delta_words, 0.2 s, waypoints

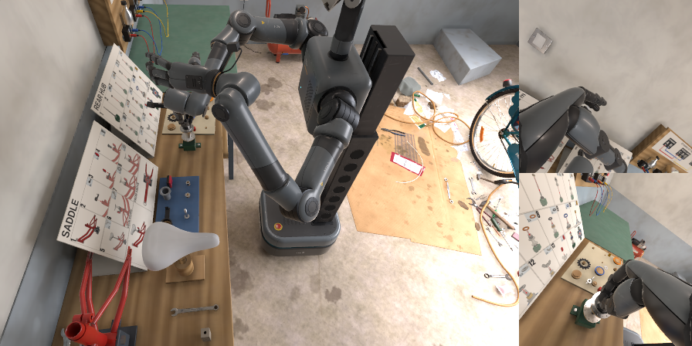R -249 807 853, -9 100 -1, 6 1 100, 3, tips 14 42 122, 24 47 120, 6 76 125, -14 59 120. L -192 434 694, -44 16 88, 90 8 44, 96, tips 17 13 122, 29 -106 123, 6 -107 125, -18 -107 121. Base. Camera 1754, 5 79 61, 100 -7 0

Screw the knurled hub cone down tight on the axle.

R right 2 up 1 away 2 tipaway 0 close 3t507530484i499494497m500487496r500498499 L right 2 up 1 away 2 tipaway 0 B500500500
